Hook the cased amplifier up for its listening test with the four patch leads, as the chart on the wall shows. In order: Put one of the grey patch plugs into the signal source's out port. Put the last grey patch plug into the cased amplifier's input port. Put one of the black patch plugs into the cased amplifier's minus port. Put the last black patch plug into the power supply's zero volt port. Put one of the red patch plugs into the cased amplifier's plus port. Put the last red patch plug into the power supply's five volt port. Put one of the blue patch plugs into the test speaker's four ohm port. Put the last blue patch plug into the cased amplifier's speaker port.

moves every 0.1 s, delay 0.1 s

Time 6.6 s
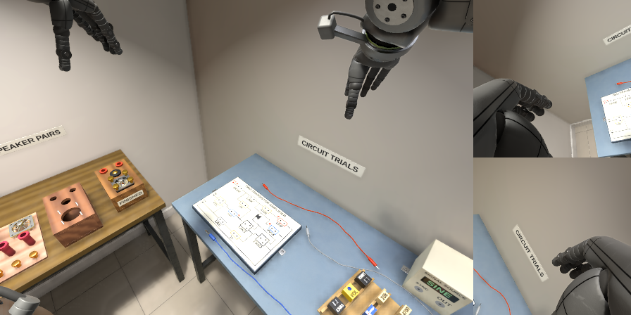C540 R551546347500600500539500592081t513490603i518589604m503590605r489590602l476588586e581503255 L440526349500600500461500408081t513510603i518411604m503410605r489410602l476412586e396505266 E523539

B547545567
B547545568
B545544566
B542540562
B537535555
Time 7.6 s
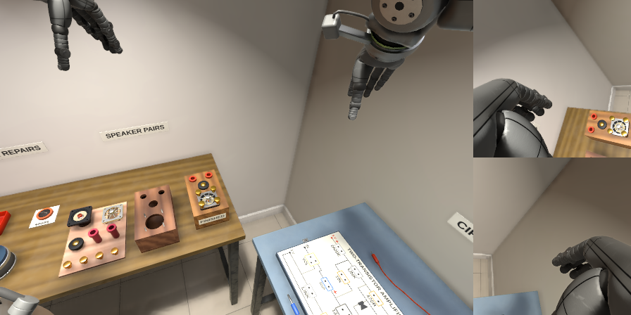C540 R553546345500600499540501592081t513490603i518589604m503590605r489590602l476588586e583502254 L441527347500600500461500408081t513510603i518411604m503410605r489410602l476412586e396505262 E523539

hold
hold
hold
hold
hold
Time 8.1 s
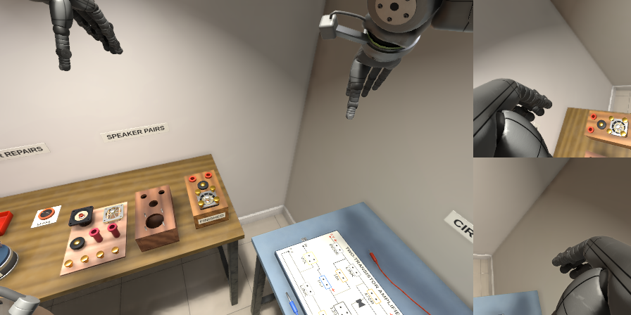C540 R552546346500600500540500592081t513490603i518589604m503590605r489590602l476588586e581503259 L440526348500600500461500408081t513510603i518411604m503410605r489410602l476412586e395505266 E523539

hold
hold
hold
hold
hold
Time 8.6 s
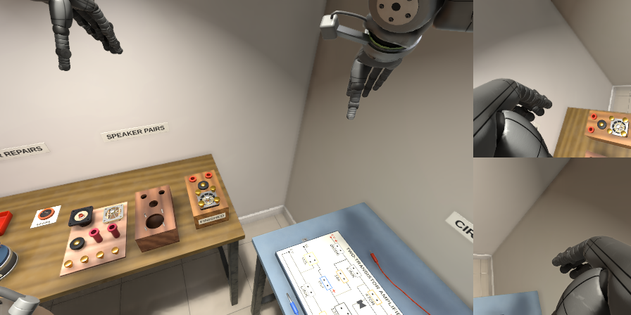C540 R552546346500600500540500592081t513490603i518589604m503590605r489590602l476588586e581503258 L440526348500600500461500408081t513510603i518411604m503410605r489410602l476412586e395505265 E523539

hold
E498500
E486501
E464503
E435506
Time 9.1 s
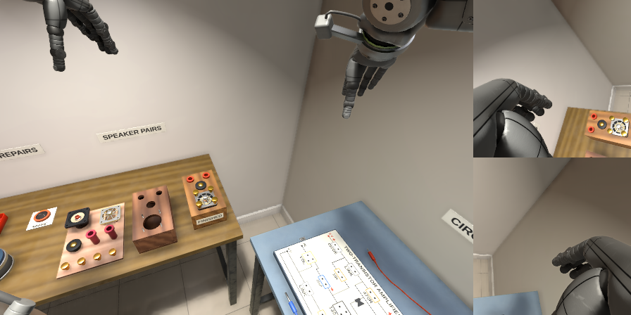C540 R546546349500600500535500594081t513490603i518589604m503590605r489590602l476588586e579503262 L434526345500600500465500406081t513510603i518411604m503410605r489410602l476412586e394505259 E520540

E405508
E379510
E357512
E341514
E332515
